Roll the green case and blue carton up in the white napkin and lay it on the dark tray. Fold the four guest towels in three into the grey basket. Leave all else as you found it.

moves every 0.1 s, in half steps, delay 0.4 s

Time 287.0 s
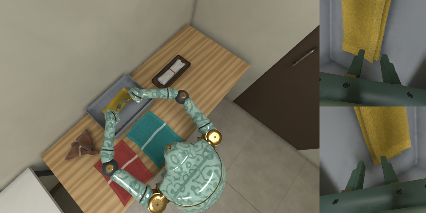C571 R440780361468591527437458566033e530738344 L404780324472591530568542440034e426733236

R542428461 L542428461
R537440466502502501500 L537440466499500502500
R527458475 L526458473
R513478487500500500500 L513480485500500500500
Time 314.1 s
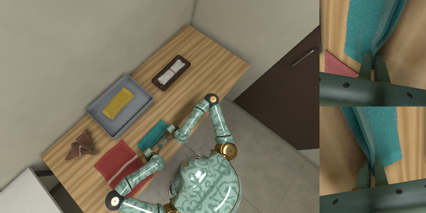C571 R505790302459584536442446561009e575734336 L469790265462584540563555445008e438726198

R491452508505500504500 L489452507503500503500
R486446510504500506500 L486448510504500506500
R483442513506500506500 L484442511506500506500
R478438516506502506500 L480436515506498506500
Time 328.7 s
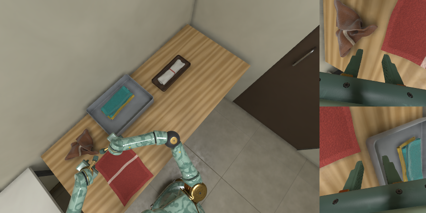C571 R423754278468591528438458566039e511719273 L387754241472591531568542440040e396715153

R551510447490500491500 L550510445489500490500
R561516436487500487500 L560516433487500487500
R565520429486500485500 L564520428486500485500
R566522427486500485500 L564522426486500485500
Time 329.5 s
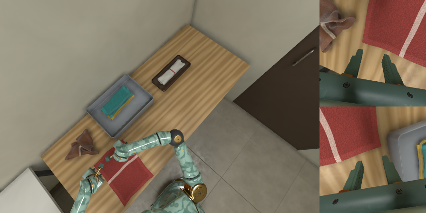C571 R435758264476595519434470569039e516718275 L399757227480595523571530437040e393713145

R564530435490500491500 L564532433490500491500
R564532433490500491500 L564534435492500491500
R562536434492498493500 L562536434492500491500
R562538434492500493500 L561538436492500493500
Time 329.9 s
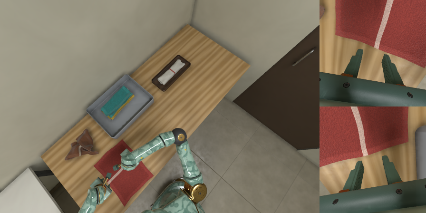C571 R449763250485598512432481571039e520719278 L413763212488598516573519435040e390715139

R563540436494500494500 L561540436494500494500
R559540437494500494500 L558540439496500494500
R546534450 L547534452
R533524464497500497500 L534524467497500497500
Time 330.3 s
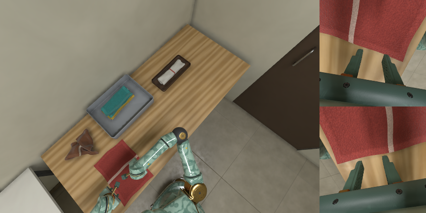C571 R462770236490599506431489571039e522723280 L426770199494599510574511434040e388719135

R518512483 L518512483
hold
R501500498
R501500498
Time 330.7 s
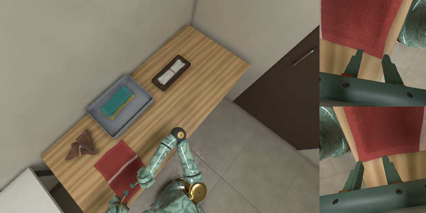C571 R473778224493600503431494572039e520729281 L437778187497600507574507434040e386723135

R501502498 L501500498
R501510496 L499510497
R502522494 L497524497
R502534492502500501500 L497534495502500501500
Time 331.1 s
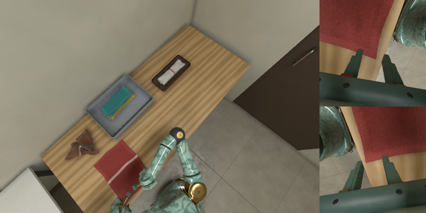C571 R475780222494600502431495572039e520730281 L439780185498600506575505434040e386724135

R503538490501500503500 L497540495504500501497
R503534490 L497536495
R502528494 L499530497
R503522499 L501522498
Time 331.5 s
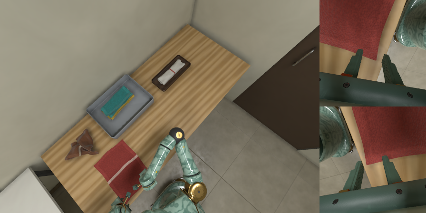C571 R475783221494600502431495572039e519731281 L439783184498600506575505434040e385725135

R503518499 L501518498
R501512498 L501512498
R500506500 L500506500
hold
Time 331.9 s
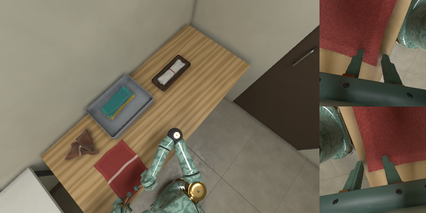C571 R476790220493600503431494572039e517735281 L438791184497600507575507434037e384730135

hold
R499502502500500500494 L499504502499500502495
R497502501500500500488 L497504501499500502490
R497504503 L497504503500500500500
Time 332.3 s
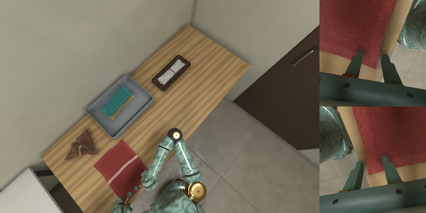C571 R476792220493600503431493572039e516737281 L438793183497600507575507434037e384731135

R497504503501500498494 L497502503499500497493
R497504503 L497502503
R497504503500500500495 L497504503500500500495
R497504503 L494504504
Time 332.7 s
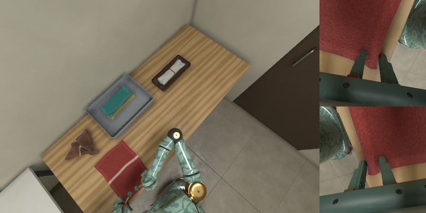C571 R475792220493600503431493572027e517737281 L438793184496600507574508434027e384731136

R497504503498500499495 L495504503500500500495
R496504505499500497500 L495504503498500499500
R497504503499500497497 L497504503496500499497
R497504503497500497500
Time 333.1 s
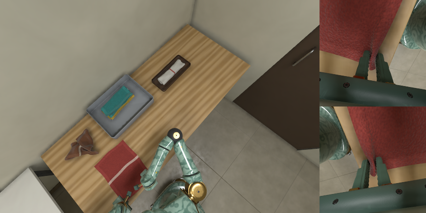C571 R475792221493600504431492572016e516737281 L437793184497600507574507434015e384731135

R497504503497500497500 L497504503497500497500
R496504505497500497500 L495504503
L495504503497500497500
R497504503499500497500 L497504503
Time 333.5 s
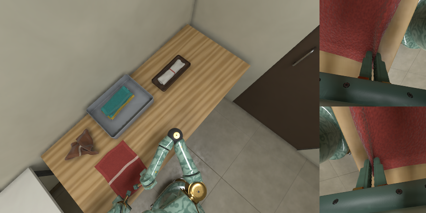C571 R474792222494600503431494572007e517737281 L437792185497600506574506433006e384731135

hold
hold
hold
R499494504498500499500 L497494501
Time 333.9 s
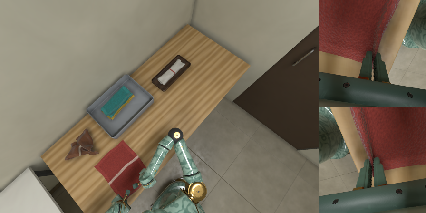C571 R474792222495600501431496572007e517737281 L436792186499600504574504433006e384732135

R496484505497500497500 L496482505497500497500
R493472508496500494500 L493470508496500494500
R491462508494500494500 L492462510494500494500
R490458511494500494500 L491460510492500493500
R489460515492500491500 L489462513492500491500
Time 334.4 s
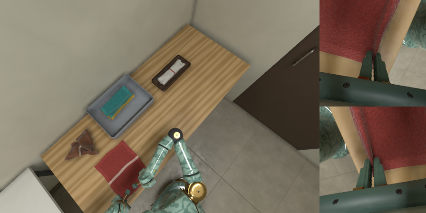C571 R473792222496600500431497572006e518737281 L436792186499600504574503433006e384731135

R484462518490500491500 L486462517490500491500
R481464519490500491500 L484464518490500491500
R482468522491500489500 L482466522489500490500
R480472523489500488500 L482472522489500488500
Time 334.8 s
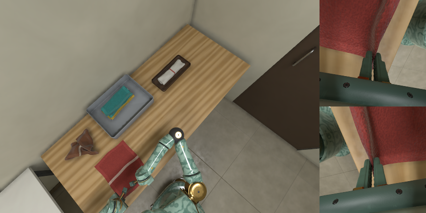C571 R472785224500600496431503572006e519734281 L434785188504600500574497433006e384728135

R477478524489500488500 L479478525487500487500
R477484526489500488500 L477482526487500487500
R476486528488500486500 L476484528487500487500
R475488530488500486500 L475486530487498487500
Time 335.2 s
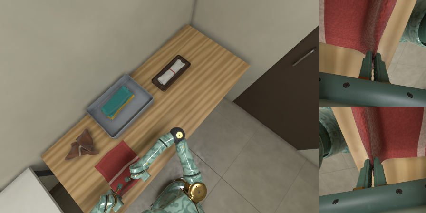C571 R468777229507599489431513571006e519730281 L430777192511599493573487433006e386725136

R474492529488500486500 L476492528487498487500
R474498527487500487500 L474498527488500486500
R476508528487500487500 L474506527488500486500
R476516528487500487500 L476514528487500487500
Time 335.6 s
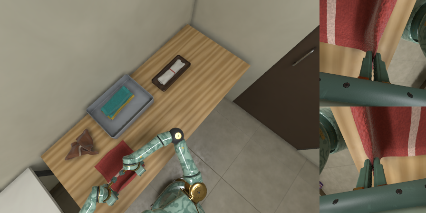C571 R463773234517597480433526569006e517728279 L425773197520597484571474435006e387724140

R477520526488500486500 L479520527487500487500
R479524525490498486500 L480524523487500487500
R483526520489498488500 L483526520487500487500
R486528518489500488500 L486526518489500488500
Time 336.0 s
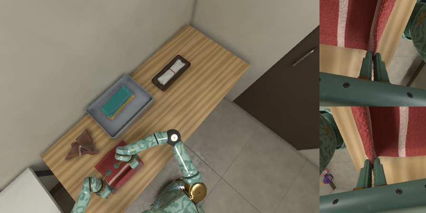C571 R457773240526592471436539566006e512728277 L420773204530592475568461438006e389724147

R487532515489500488500 L486530517489500490500
R489536513491500489500 L487534513490500491500
R493530508492500491500 L493530508492500491500
R496522505496500494500 L496520505496500494500
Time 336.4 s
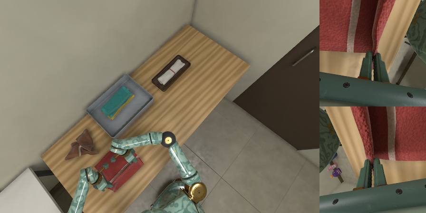C571 R453778246535586463440551561006e505730274 L415778209539586466564449443006e392727156

L499510502
R500502500
hold
hold
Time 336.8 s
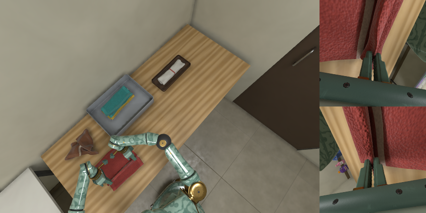C571 R450785249542580456445561557006e499734271 L413785212545580460559440447006e394731163

hold
R501498498500500500516 L501498498498500499516
hold
hold
hold
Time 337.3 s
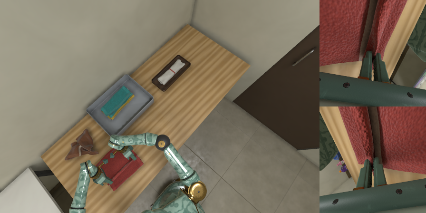C571 R450786249543579456445561557006e498735271 L412786212546579460559439447006e395732164

hold
hold
R496500507501500503500 L494498506503500503500
R487498513503500505500 L487498513505500504500
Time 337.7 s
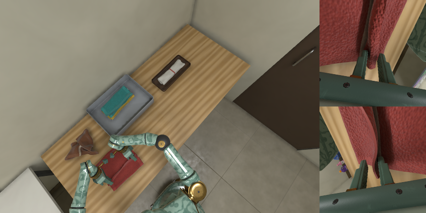C571 R450786249543579456445561557022e498735271 L412786212546579459559438448022e395732164

R479498520506500506500 L479498520506500506500
R475498525510500509500 L475498524508500509500
R472498527513500513500 L472496527511500512500
R472496527514500515503 L472496527514500515503
R470492528516500516500 L470494528516500516500
R469488530516500516505 L469488532517500518506
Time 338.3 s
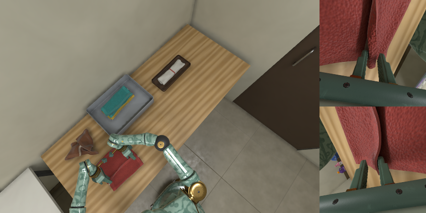C571 R447786251541581457444559558022e497735269 L410786215544581461560441446022e396732166

R464478532517500518500 L465476535519500519500
R460468538520500521505 L462466538520500521504
R458470539522500524500 L460470539520500521500
R457482541522500522500 L457480543522500522500
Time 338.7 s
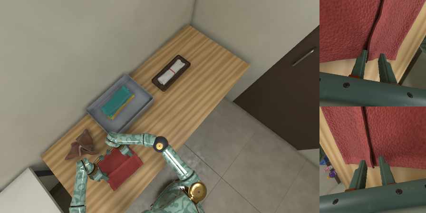C571 R441785257532588466439547563025e495733268 L403786221536588469565452441025e398730167

R454494544520500521500 L453494546522502522500
R455502542520500521500 L454502544520502521500
R463508534517500518500 L463508536515500518500
R475508525511500512503 L475508525513500513503
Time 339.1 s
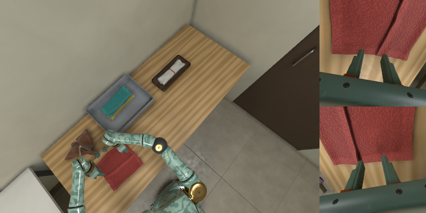C571 R433780265519596478433529569035e494729266 L395780229523596482571471436035e400727169

R487504513506500506500 L487506513
hold
L500498500
hold
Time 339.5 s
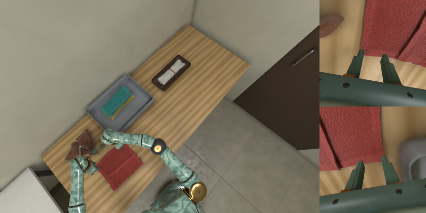C571 R424780274505600492431509571035e492730264 L386780238509600495574490433035e401728171

R500500500
hold
hold
hold
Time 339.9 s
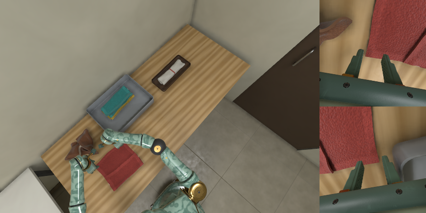C571 R422781276502600495430505572038e492730264 L384781239506600498574494433038e401728171

R501510496 L501510498
R501522496 L501524498
R501532498 L501534498
R502534501 L501536496
R503530499498500499500 L503534497
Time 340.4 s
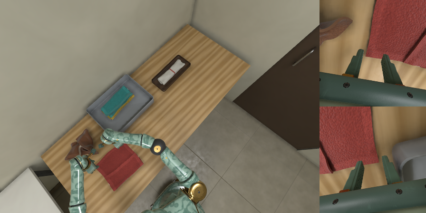C571 R422781276502600495430505572038e492730264 L384781239506600498574494433038e401728171

R501524498 L501528498498500499500
R501518498 L503520499
R503514499 L503516499
R502506501500500500500 L501510498
